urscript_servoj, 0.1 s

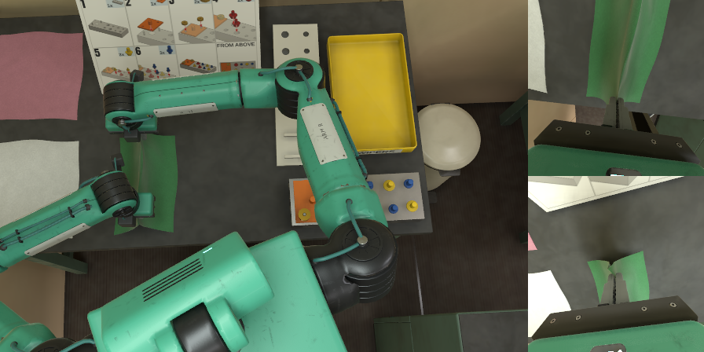R joints 68 11 -88 84 -112 85 -86, 569 44 932, 1 1 -100, -35 -94 -2, 2. L joints 55 38 -83 127 58 -93 64, 386 114 933, 0 0 -100, -37 -93 0, 3. Torso joints 759. Base. Camera 42 -64 2221, 24 -10 -97, -37 -93 0
servoj([1.1942, 0.1939, -1.5273, 1.4719, -1.9475, 1.4885, -1.4965]) # right
rq_move(250) # right
servoj([0.9519, 0.6669, -1.4571, 2.2087, 1.0147, -1.6261, 1.1206]) # left
rq_move(249) # left
set_torso([0.759])
set_base([0.000, 0.000, 0.0000])

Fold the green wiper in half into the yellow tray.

servoj([1.2260, 0.1991, -1.5077, 1.4997, -1.9175, 1.5246, -1.4837]) # right
rq_move(255) # right
servoj([0.9889, 0.6659, -1.4295, 2.2403, 1.0721, -1.6653, 1.1406]) # left
rq_move(242) # left
